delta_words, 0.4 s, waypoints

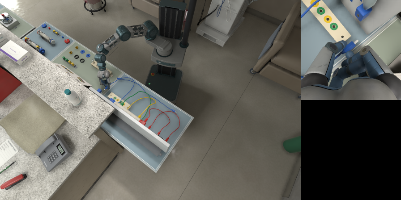R -442 1375 766, 2 83 -56, -87 29 40, 4, tips 0 -27 165, -17 0 124, 0 -5 144, 23 0 95. Base. Camera 2247, -3 91 41, 100 3 0

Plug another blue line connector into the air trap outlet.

R right 22 up 5 near 48 tipaway 1 cw 2 tipleft 2 close 4t500515495i496500496m500486486r501500504 B500500500
